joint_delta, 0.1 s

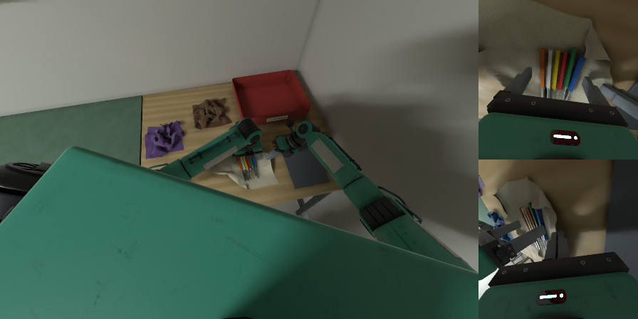R joints 38 12 -56 63 79 -76 1, 547 18 27, -32 56 -77, 38 -66 -64, 2. L joints 20 16 -41 93 25 -98 70, 503 112 31, -1 0 -100, 49 -87 -1, 100. Torso joints 788. Base. Head 18 62. Camera 117 20 780, 44 14 -88, 31 -95 0

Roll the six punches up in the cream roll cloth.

R500500500500500500500499 L499498499492498507498500 E499500
